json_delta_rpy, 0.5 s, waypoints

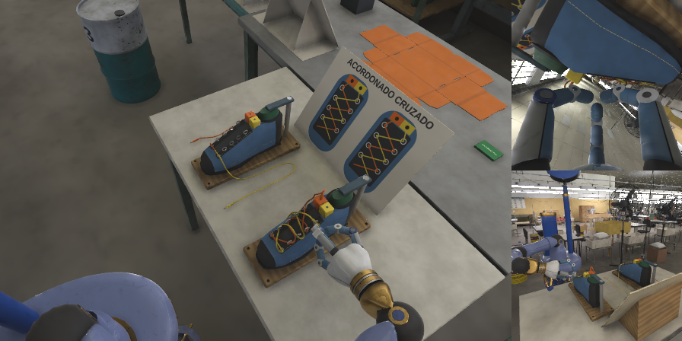R 590 -39 159, 11 94 -33, -99 9 -8, 12, tips 0 -14 132, 12 7 132, -12 7 132. Base. Camera 279 -277 856, 31 53 -79, 86 -50 0

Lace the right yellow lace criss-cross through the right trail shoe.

{"arm": {"position": {"x": 11.1, "y": 29.5, "z": -23.6}, "rotation": {"roll": 0.4, "pitch": -5.9, "yaw": 0.2}, "grip": 0.09, "thumb": {"thumb_x": 0.0, "thumb_y": 0.3, "thumb_z": 0.1}, "index": {"index_x": -0.2, "index_y": -0.1, "index_z": -0.4}, "middle": {"middle_x": 0.0, "middle_y": 0.1, "middle_z": -0.1}}}
